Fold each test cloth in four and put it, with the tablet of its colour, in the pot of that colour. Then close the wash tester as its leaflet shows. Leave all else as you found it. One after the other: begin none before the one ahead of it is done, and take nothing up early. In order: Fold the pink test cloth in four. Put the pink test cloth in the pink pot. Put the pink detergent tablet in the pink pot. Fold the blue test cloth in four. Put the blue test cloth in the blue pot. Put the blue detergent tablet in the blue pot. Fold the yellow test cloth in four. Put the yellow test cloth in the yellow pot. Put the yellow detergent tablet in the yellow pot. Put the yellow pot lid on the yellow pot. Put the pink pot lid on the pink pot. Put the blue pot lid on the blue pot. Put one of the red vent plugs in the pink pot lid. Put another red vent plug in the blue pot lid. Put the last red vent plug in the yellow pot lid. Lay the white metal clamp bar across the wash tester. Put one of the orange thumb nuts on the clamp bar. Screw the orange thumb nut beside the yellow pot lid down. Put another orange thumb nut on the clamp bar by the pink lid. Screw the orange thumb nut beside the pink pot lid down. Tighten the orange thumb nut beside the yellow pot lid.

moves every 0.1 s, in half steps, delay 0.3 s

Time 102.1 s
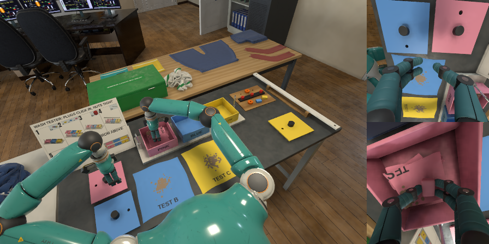C546 R451695416500600500517500402022t500481645i512520647m488520646e522643394 L419669344500600500459500591020t500519645i512482647m488482646e374624286

Rt500509497i500493498
Rt500510496i500492497m500493498
Rt500511496i500491497m500492498
hold
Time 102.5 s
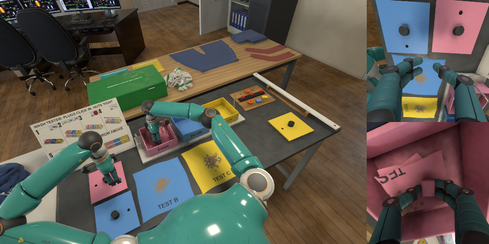C546 R451698416500600500517500401022t500481645i512520647m488520646e523644394 L419669344500600500459499591020t500519645i512482647m488482646e374624286

Rt500507497i500494498m500495498
Rt500499500i500500499m500500499
Rt500494500i500503500m500504500
Rt500494500i500504500m500504501
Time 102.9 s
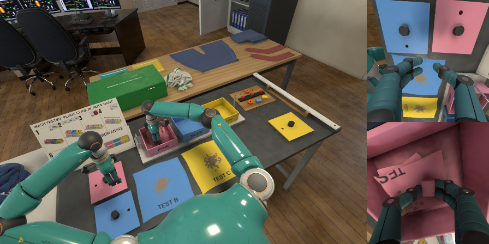C546 R451698416500600500517500401021t500481645i512520646m488520646e523644394 L419669344500600500459499591020t500519645i512482647m488482646e374624286

Rt500494500i500504501m500505501
Rt500495500i500504501
R502502500t500496501i500504502m500505502
R502498500i500504502
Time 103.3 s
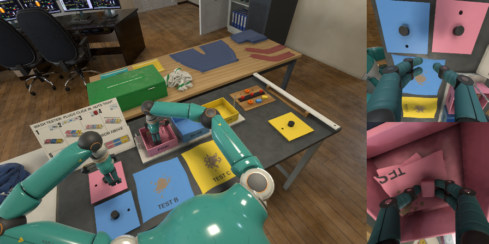C546 R451698416500600500517500401028t500476645i512522646m488522646e523644394 L419669344500600500459499591020t500519645i512482647m488482646e374624286

R500492500i500504501
R500484500i500501500m500501500
R500468500t500507498i500493498m500494498
R500454500t500514496i500488497m500488497
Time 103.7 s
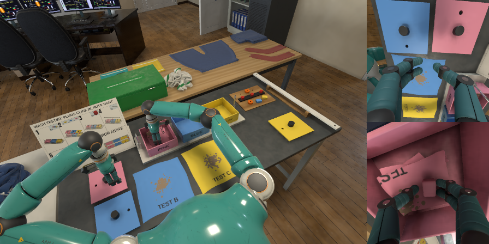C546 R451697416500600500517500401036t500473646i512525647m488525647e523644394 L419669344500600500459499591020t500519645i512482647m488482646e374624286

R502446496500496500500t500503500i500498500m500498500
R502442492500492500500t500504499i500497499m500496499
R506442490500490500500t500497502i500503501m500502501
R506450490500490500500t500498501i500501501
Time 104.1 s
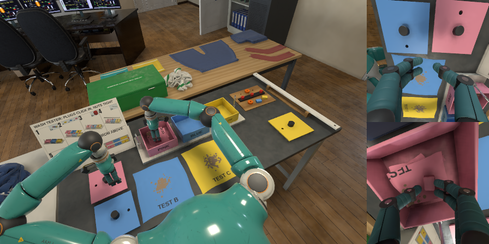C546 R452688416500600500518500402019t500482644i512518645m488518645e523640393 L419669344500600500459499591020t500519645i512482647m488482646e374624286

R504464492t500498501e502476494
R502478494500496498500
R502490496
hold
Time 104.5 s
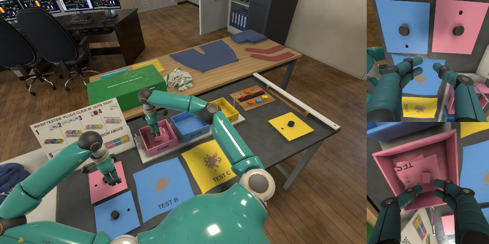C546 R453678414500600500525500403024t500479645i512520647m488519646e523634392 L419669344500600500459499591020t500519645i512482647m488482646e374624286

hold
hold
R504500492 L504502500
R511500480i500499500 L510506500
R520500467500498500500 L518514499
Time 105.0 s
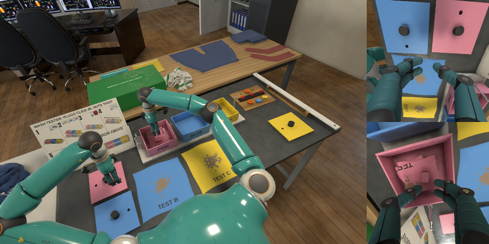C546 R453676413500600500526500403024t500479645i512520647m488520646e523633392 L419669344500600500459499591020t500519645i512482647m488482646e374624286

R530500453498496500500 L524520499500502500500
R537502440498496500500t500504499i500497499m500497499e549494514 L530526497
R541502432498496500500t500502500i500499500m500499500e554488511 L532530498
R541502430500494500500t500505499i500495499m500496499 L532532500500502498500
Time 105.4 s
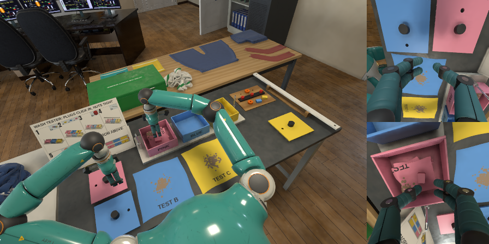C546 R456676408500600501527501404023t500479645i512519647m488520646e530633394 L422671344499600500459499591020t500519645i512482647m488482646e374624288

R539504432498494500500t500499500i500501500m500501500 L530532499
R539504434498496500500t500499501i500501501m500500501 L526534499
R541508436498496500500i500502501m500501501 L522536499500502500500
R539516434498496500500e530498503 L520536499
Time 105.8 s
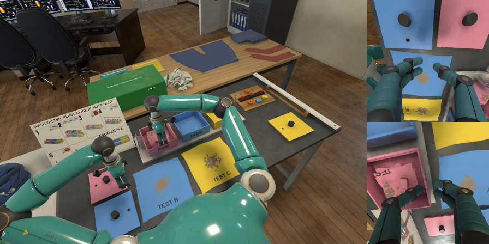C546 R465677393500600501530501405017t500483645i512516646m488517646e540631396 L428678344500600500460500592020t500519645i512482647m488482646e375625292

R539526434e528500503 L518536497500502500500
R539534436498496498500e522502503 L516538499
R537544438 L514540499500502500500
R533550443498498500500 L514540499
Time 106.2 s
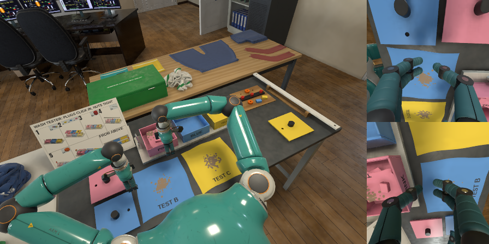C546 R474680379499600501533501406021t500481646i512518647m488518647e547631397 L433686343500600500461500592020t500519645i512482647m488482646e376627296

R526554453500498500500 L512540499500502498500
R520554465500498500500 L508538498
R513552473498498500500 L506534500500502500500e501508512
R509540482 L504526500
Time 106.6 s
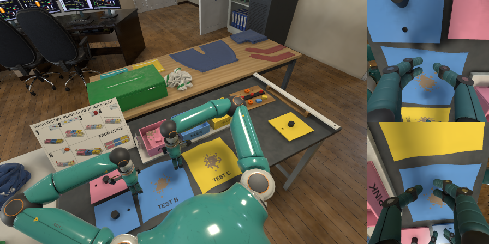C546 R482690366500600500535501406021t500481646i512518647m488518647e549634398 L436694343500600500462500593020t500519645i512482647m488482646e376630300

R506526492 L502514500
R502512496
R500504498 L500502500
hold
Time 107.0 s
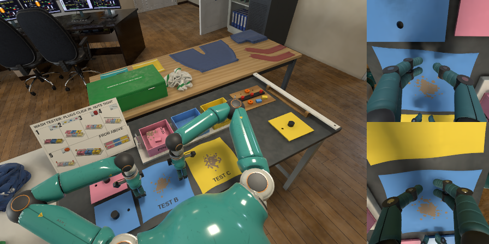C546 R484700361500600500536500407021t500481646i512518647m488518647e549638399 L438701343500600500463500593020t500519645i512482647m488482646e376631302

hold
R502504500 L500506498
R502510498 L502512498
R504512498 L502516498
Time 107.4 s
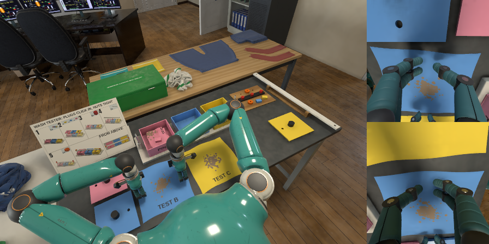C546 R484701361500600500536500407021t500481646i512518647m488518647e549639399 L438701343500600500463500593020t500519645i512482647m488482646e376632302

R504512498 L502516498
R504512498 L502516498
R504512498 L502514498
R504512500
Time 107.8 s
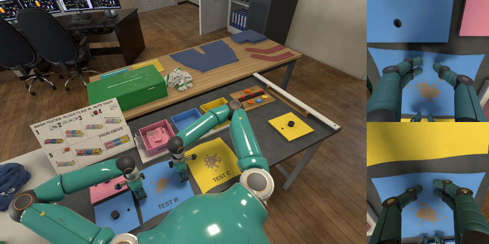C546 R485703360500600500536500407021t500481646i512518647m488518647e549640400 L438705342500600500463500593020t500519645i512482647m488482646e376633303

R504510500
R502506498 L500504500
hold
hold
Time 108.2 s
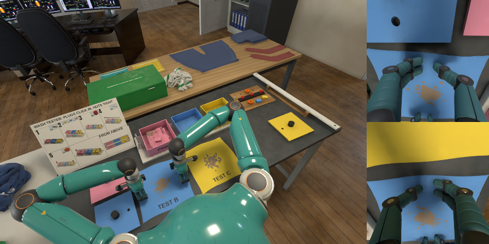C546 R486705360500600500536500407020t500481646i512518647m488518647e549641400 L438706342500600500463500593019t500519645i512482646m488482646e376634303

R502506500t500501500i500499500m500499500
Rt500506498i500496499m500495499 Lt500493498i500505499m500505499
Rt500511496i500492497m500492497 Lt500486495i500510497m500510497
Rt500513495i500490497m500490497 Lt500481492i500514495m500514495
Rt500507497i500494498m500494498 Lt500488495i500510497m500510497
Rt500501500i500498500m500499500 Lt500512505i500492503m500493503
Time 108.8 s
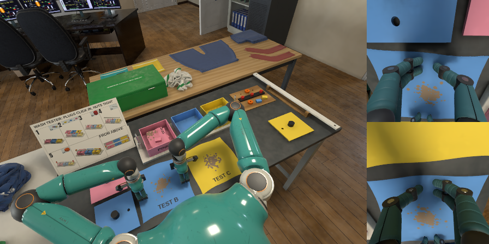C546 R486706360500600500536500407014t500484644i512515646m488516646e549641400 L438706342500600500463500593014t500515644i512484646m488484646e376634304

Rt500498502i500501501m500501501 Lt500514506i500491504m500491504
Rt500495503i500503502m500503502
Rt500493504i500506503m500505503 Lt500503502i500497502m500498502
Rt500493503i500506503m500505503 Lt500499500i500500501m500501500
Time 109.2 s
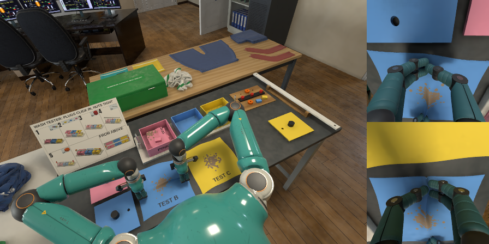C546 R486706360500600500536500407000t500493642i512509644m488509644e549642400 L438707342500600500463500593002t500509643i512490644m488490645e376634304

Rt500493503i500506503m500505502 Lt500493498i500504499m500505499
Ri500505502m500505501 Lt500489496i500507497m500508497
Rt500501500i500500501m500499500 Lt500487494i500510496m500511496
Rt500506498i500496499m500494498 Lt500506503i500497502m500497502
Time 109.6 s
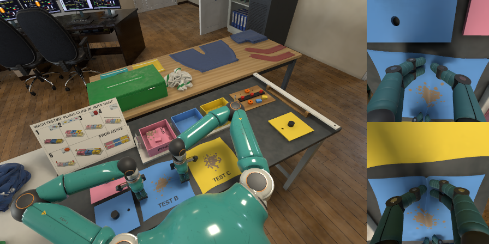C546 R486706360500600500536500407008t500487645i512512646m488512646e549641400 L438706342500600500463500593008t500513645i512488646m488487646e376634304

Rt500511495i500492496m500489496 Lm500494503
Rt500512495i500491496m500490496 Lt500509504
Rt500505498i500496499m500495499 Lt500505502i500495502m500495502
Rt500501500i500499500m500499500 Lt500504502i500495502m500495502
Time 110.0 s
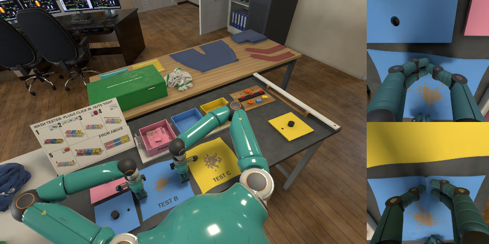C546 R486706360500600500536500407004t500490644i512510646m488510646e549642400 L438707342500600500463500593000t500507643i512493644m488493645e376634304

Rt500505498i500496499m500496499 Lt500502501i500498501m500498501
Rt500507497i500495498m500494498 Li500498501
Rt500513494i500490496m500490496 Lt500497499i500501500m500502499
Rt500516492i500488495m500487494 Lt500489495i500508497m500509496
Rt500515492 Lt500482491i500513494m500514494
Rt500513494i500489496m500490496 Lt500484491i500513494m500513494
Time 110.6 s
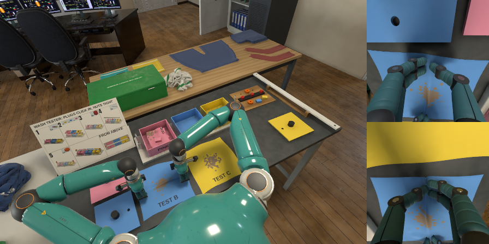C546 R486706360500600500536500407000t500494643i512507644m488506644e549642400 L438706342500600500463500593003t500511645i512490646m488490646e376634304

Rt500510495i500491497m500491497 Lt500507504i500495503m500495503
Rt500519488i500484492m500484492 Lt500504504i500499503m500499503
Rt500528480i500476487m500477487 Lt500503504
Rm500477486 Lt500499502i500502502m500502502
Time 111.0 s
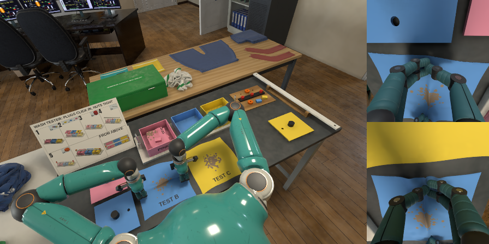C546 R486706360500600500536500407000t500495643i512506645m488505645e549642400 L438707342500600500463500593000t500503642i512496644m488496644e376634304

Rt500528480 Lt500497501i500503501m500504501
Ri500477487 Lt500496500i500504500m500505500
Lt500492496i500506497m500506497
Lt500478487i500517491m500517490
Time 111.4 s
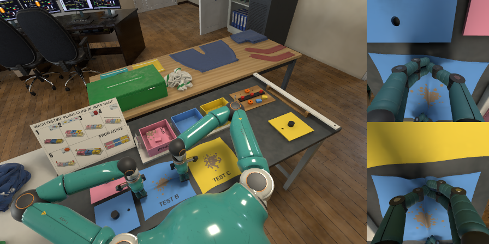C546 R486706360500600500536500407000t500496642i512505644m488504644e549642400 L438706342500600500463500593000t500505646i512496647m488496647e376634303

R500500500 L498502500t500468476i500526484m500527483
R500496500 L500496500t500467474i500528482m500527482
R500488500 L500488500t500470476m500526483
R500478500 L500478500t500476481i500520487m500519487
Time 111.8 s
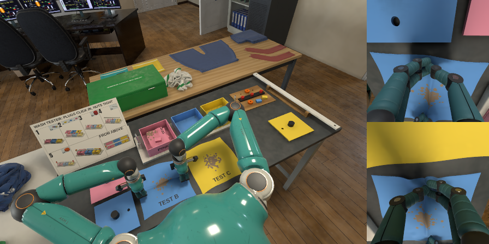C546 R486706360500600500536500407000t500496642i512505644m488504644e549642400 L438706342500600500463500593000t500500643i512499646m488500645e376634303

R500472500e502474494 L500470500t500482485i500514491m500515491
R500468500e504472494 L500466500t500482485i500515490
R498464502e504480496 L500464498t500517508i500487506m500487506
R498462502 L502464498t500517509
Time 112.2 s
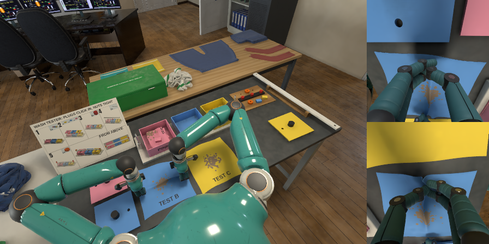C546 R486702360500600500536500407000t500496642i512505644m488504644e550638399 L438702342500600500463500593000t500488637i512509640m488509640e376632302

R500464500500498500500 L502464498m500488505
R500464500 L500464498500498500500i500490504
R500464500500496500500 L502464496500496500500
R500464500 L502464494i500490504
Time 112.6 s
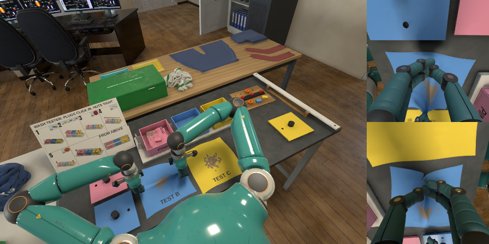C546 R486694360500600500536500407000t500496642i512505644m488504644e551634398 L438694342500600500463500593000t500491638i512505643m488506643e376629301

R500464500500498500500 L502464496500498500500m500490504e506482492
R500464498500496500500 L502464494500496500500t500515506e506480490
R500464498 L504464492e506482492
R500462498500496500500 L504464492500498500500i500490505m500490505
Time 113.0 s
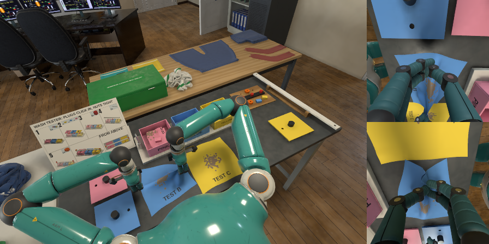C546 R486686360500600500538500408000t500496642i512505644m488504644e551631397 L439686341500600500461500592000t500491638i512505643m488505643e377625299

R500466498 L502468492498496500500t500515507
R500470498500498500500e502480492 L504472492i500489505m500489505
R500478498500498500500 L504478492500498500500
R500484500 L502484494t500515506
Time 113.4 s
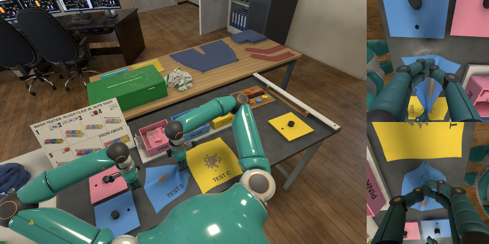C546 R486678360500600500541500409000t500496642i512505644m488504644e552627396 L440678339500600500459500591000t500492638i512506643m488506643e378622297

R500490500 L500492498i500489505
Lm500488505
Lt500515506i500488506m500488506
hold
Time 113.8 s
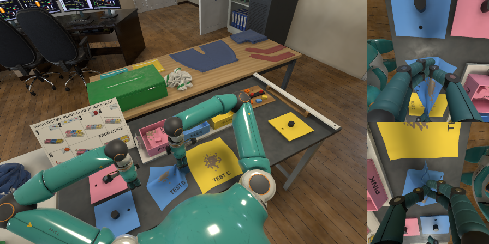C546 R486674359500600500542500409000t500496642i512505644m488504644e552624395 L440675338500600500458500591000t500492637i512506643m488506643e378621296

hold
Lt500514506
hold
Lt500514505
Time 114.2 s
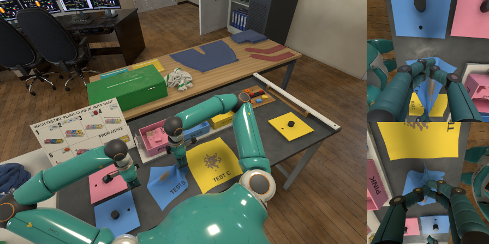C546 R486674359500600500542500409000t500496642i512505644m488504644e552624395 L440675338500600500458500591000t500494637i512507643m488507643e378620296

hold
Lt500514505
hold
hold
Lt500514505
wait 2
Lt500513505
Lt500513504
hold
L502504502t500514504
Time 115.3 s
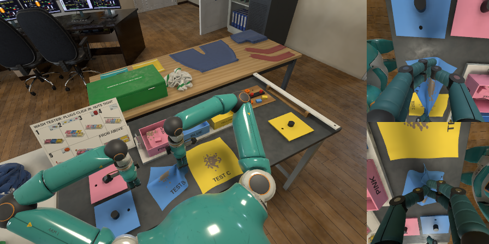C546 R486674359500600500542500409000t500496642i512505644m488504644e552624395 L440675338500600500458500591000t500496636i512509643m488509642e378621296

L504510504500498500500m500484507
L506522510t500515505i500483507m500482507
L509532514500498500500t500533509i500472507m500472507
L513540519500498500500t500572505i500474506m500474506
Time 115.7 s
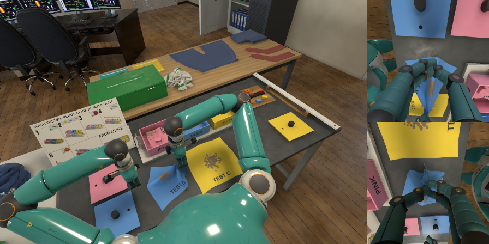C546 R486674359500600500542500409000t500496642i512505644m488504644e552624395 L441676338500600500458500591000t500498635i512509642m488509642e379621297

L515544523500496500500t500566504i500469507m500469507
L517548523t500550500e510510535
L517548523t500512497m500489502
L517546523i500496500m500497500
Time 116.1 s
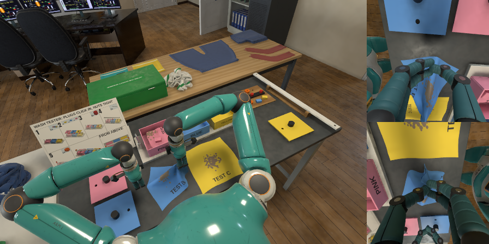C546 R486674359500600500542500409000t500496642i512505644m488504644e552624395 L443684342500600500456500590043t500549644i512489647m488489647e380623303

L517546521t500494501i500500499m500500499
L515542519t500485502
L513536517t500479502i500501499m500500499
L511526513502498500500t500482501m500500499
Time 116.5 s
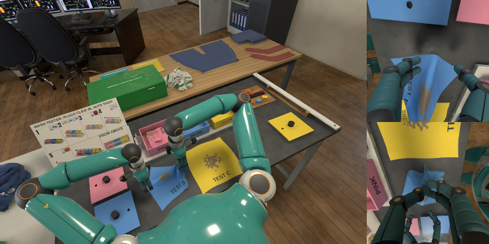C546 R486674359500600500542500409000t500496642i512505644m488504644e552624395 L447694347500600500455500589064t500560642i512478649m488479649e382627311

L508516508t500486501i500500499
L502512504500500500500t500488501
L500514500t500489501
L500514500t500490501
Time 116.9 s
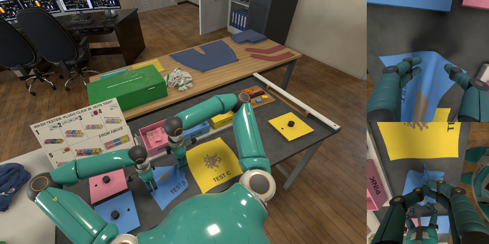C546 R486674359500600500542500409000t500496642i512505644m488504644e552624395 L449700350500600500455500589042t500539644i512479648m488479647e384630316

L500514500t500490501m500501500
L500514500t500494499i500509498m500509498
L500514500t500499500i500501499m500501499
L500514500t500495499i500505499m500505499
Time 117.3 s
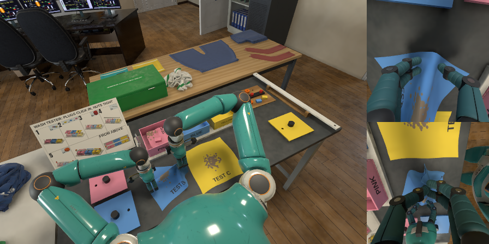C546 R486674359500600500542500409000t500496642i512505644m488504644e552624395 L449703350500600500455500589029t500526645i512479647m488479647e384631317

L500512500t500486496i500509497m500509497
L500508500t500481493i500513495m500513495
Lt500489496i500509497m500509497e502494500
Lt500499500i500502500m500502500
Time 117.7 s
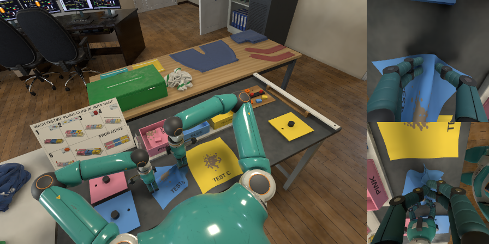C546 R486674359500600500542500409000t500496642i512505644m488504644e552624395 L449706350500600500455500589015t500518644i512486645m488486645e384633318

Lt500504503i500499502m500499502
Lt500505503i500498502m500498502
Li500498502
Lt500503502
